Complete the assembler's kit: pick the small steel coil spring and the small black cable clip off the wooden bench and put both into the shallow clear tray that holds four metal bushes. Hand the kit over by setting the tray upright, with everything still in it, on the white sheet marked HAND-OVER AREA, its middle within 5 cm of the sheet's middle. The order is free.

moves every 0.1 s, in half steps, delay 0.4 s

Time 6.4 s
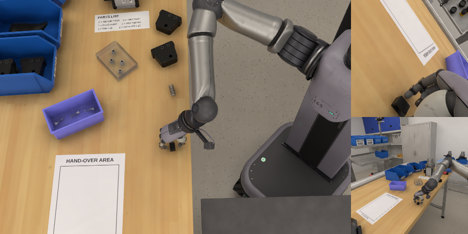C563 R485818386500600500401500485020t512517605i513562606m505536562r491534556e514754463

Rt501513500i501487500
Rt501505499i501495499r500500499
Rt500501500i500498500
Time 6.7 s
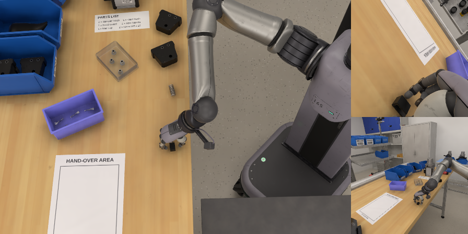C563 R485818386500600500401500485018t512518605i513561606m505536562r491534556e514754463

Rt500504498i501494498
Rt500509497i501490497m500500498r500500498
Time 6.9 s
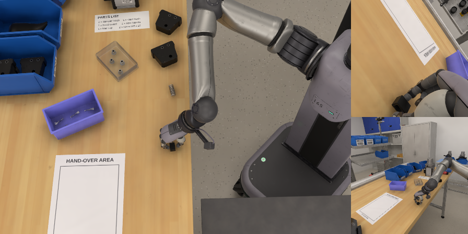C563 R485818386500600500401500485007t512525605i513553606m505536562r491534556e514754463

Rt501513496i502487496m500500497r500500498
R502484500r500500498
